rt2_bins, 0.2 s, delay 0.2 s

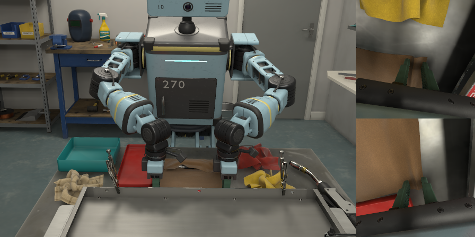R 599 -85 14, 1 0 -100, 100 1 1, 26. L 591 141 14, 0 1 -100, 100 0 0, 26. Base. Camera 1607 13 659, -93 -3 -36, -3 100 1

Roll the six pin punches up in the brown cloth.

0 127 128 128 128 128 128 215 127 128 128 129 129 128 214 128 128 128
